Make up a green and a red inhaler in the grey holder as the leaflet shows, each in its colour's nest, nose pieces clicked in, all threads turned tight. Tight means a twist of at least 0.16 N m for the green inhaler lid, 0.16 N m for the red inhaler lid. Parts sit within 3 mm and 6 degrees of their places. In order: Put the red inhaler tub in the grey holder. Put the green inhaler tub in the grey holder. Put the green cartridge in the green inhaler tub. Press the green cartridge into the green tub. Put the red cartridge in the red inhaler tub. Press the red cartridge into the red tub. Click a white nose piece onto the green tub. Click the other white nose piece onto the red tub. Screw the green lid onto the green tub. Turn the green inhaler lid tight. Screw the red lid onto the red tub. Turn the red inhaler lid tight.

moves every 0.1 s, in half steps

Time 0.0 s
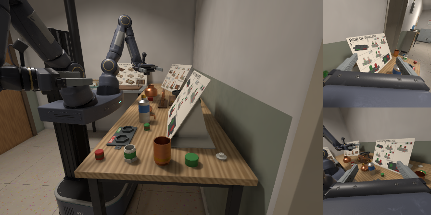C518 R434516387573507568567509426110e376449392 L487519504553507416415501447110e432442568

R498498501 L498500501
B499496502
B496485506
B492471511
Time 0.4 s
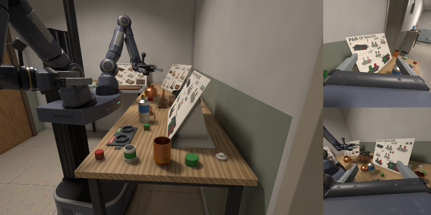C518 R434516386573507568568509427110e376449389 L486520503554507416416500446110e430442566

B489458516
B487449520
L499498498 B486443523
B485441524
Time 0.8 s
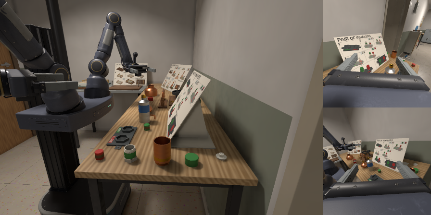C518 R430516367568507573572509431110e373449370 L474519487559507420419501441110e417442549

B486444522
B488452519
B490463515
B493475511
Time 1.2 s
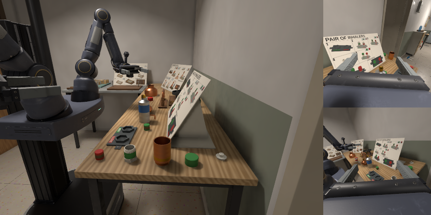C518 R428516352565507576575510435110e371449350 L467519474563507423422501437110e405442532

B497489505
hold
hold
hold
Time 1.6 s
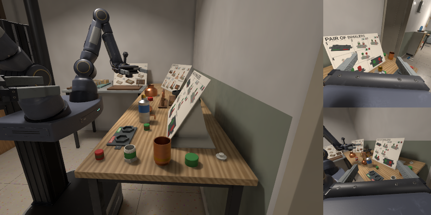C518 R428516351564507577576509436110e371449348 L466519473564507423423501436110e403442529

hold
hold
hold
L499508513503496505460
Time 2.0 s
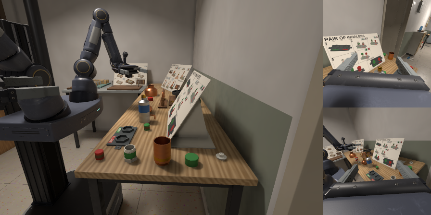C518 R428516350564507577576509436110e371449347 L466519473564508423423501436110e403442529

L498518528507490510460
L495534552514482517460
L495550574521474527500
L493560592526468533500
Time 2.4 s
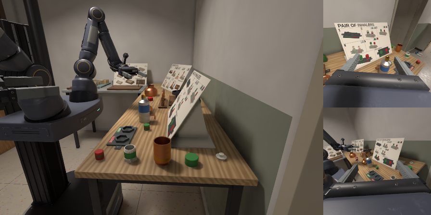C518 R428516350564507577576509436110e371449347 L465528486572527436434498425091e396440529

L491566599528464537467
L490568602529464538500
L490570605530462540500
L487568604522464543500
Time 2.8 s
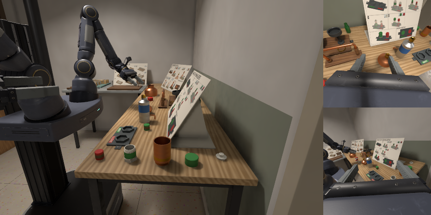C518 R428516350564507577576509436110e371449347 L463543507573558465457499410065e386438527

L486566602514464544500
L484566604512462545500
L482564597512464545500
L482558590511468544500
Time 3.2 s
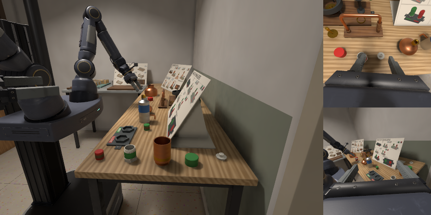C518 R428516350564507577576509436110e371449347 L460555526559579485480497402065e390439528

L485552581509470538500e559508498
L489538561507476527500
L492522537505486518500
L494512519504492509500
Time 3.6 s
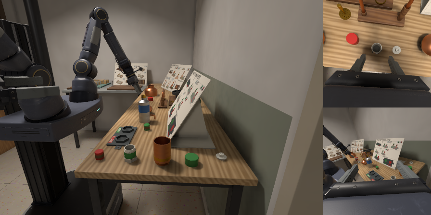C518 R428516350564507577576509436110e371449347 L457564540541591499498500400065e401440527

L497504507
hold
hold
L508508497
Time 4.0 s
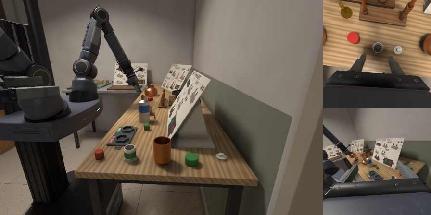C518 R428516350564507577576509436110e371449347 L458564541541591500498501400065e402440526

L518518497498498501500
L526532499498496501500
L530538498
L523536498500498500500
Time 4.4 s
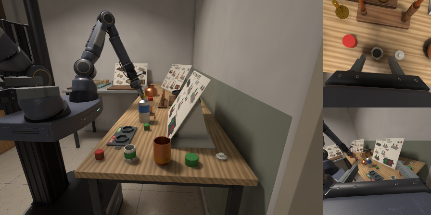C518 R428516350564507577576509436110e371449347 L463571540540592500500500400065e410445531

L513528501
L506522501e489530558
L504520499e478532566
L504518499e479534564
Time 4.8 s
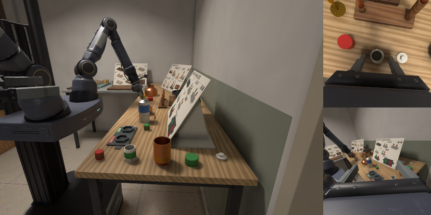C518 R428516350564507577576509436110e371449347 L465577540540592500501500400065e409451542

L506514501499500498460e484530547
L504508502499500498460e491518526
L503504501499500498460e496510512
L500500500500500500500e499504506
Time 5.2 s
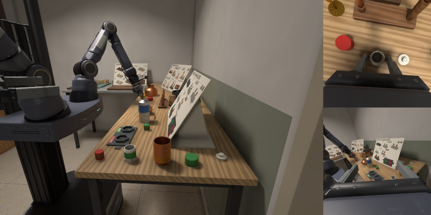C518 R428516351564507577576509436110e371449347 L466578540541591500501500400055e407456549

L499500498500500500460e501500502
L499500498500500500460e502500499
hold
hold
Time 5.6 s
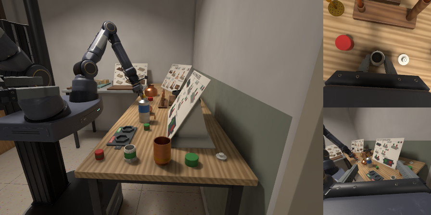C518 R428516351564507577576509436110e371449347 L466579540540591500501500400038e407456549

hold
L493488500
L487476499500502500500e506464452
L484472494e517456430
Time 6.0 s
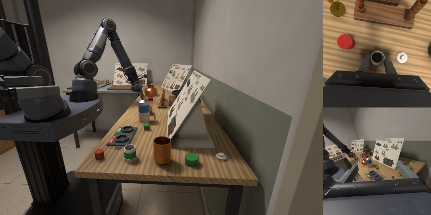C518 R428516351564507577576509436110e371449347 L464575540540591500500500400038e407452545

L487474492500502500500e517462430
L488476489500502500500e508470441
L486476490500502500500
L483478490
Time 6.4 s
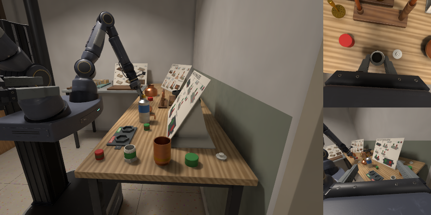C518 R428516350564507577576509436110e371449347 L462570537541591499499500400038e408445532

L483478490500502500500
L481476477500506500500
L474470452500514500500
L468474430500522500500
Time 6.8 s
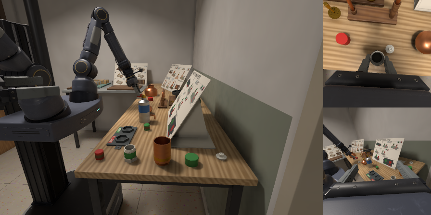C518 R428516351564507577576509436110e371449347 L458566532541591497494500400038e403441526

L466482412500532500500
L470494404500534500500
L470500394498534501500
L470502390498532501500
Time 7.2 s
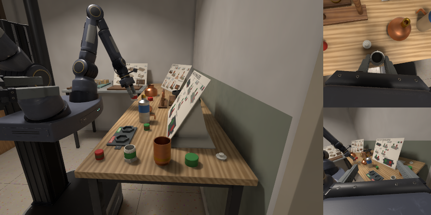C518 R428516350564507577576509436110e371449347 L450564508538591487468500405038e397438523

L468502388500532500500
L468502388500532500500
L472502390497532499500
L477502387497532499500
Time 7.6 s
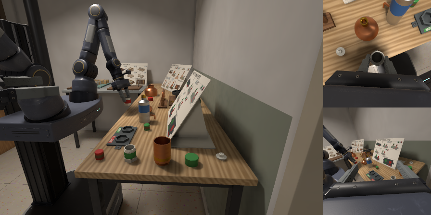C518 R428516350564507577576509436110e371449347 L444564484534592478446500416038e402439522

L485502384497532499500
L494502383500532500500
L501502382500532500500
L509500384497532499500
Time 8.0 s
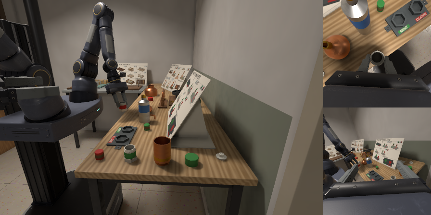C518 R428516350564507577576509436110e371449348 L443565460528592472428500430038e414440509

L516500387497532499500
L522500388497532499500
L524500388497530499500e480502363
L526500387499530498500e469510361
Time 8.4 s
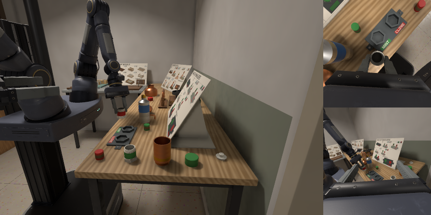C518 R428516350564507577576510436110e371449347 L448566435520591465414499449038e416441484

L526498390499532498500e471520381
L521502397500534500500e484528407
L519502409500536500500
L518506417499532498500
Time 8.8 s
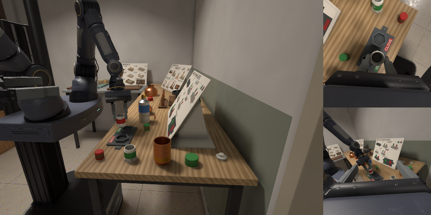C518 R428516350564507577576509436110e371449348 L453567414511592462404500472038e412446463

L517512420497522499500
L513518435497512499500
L509522460
L503518483499502498500
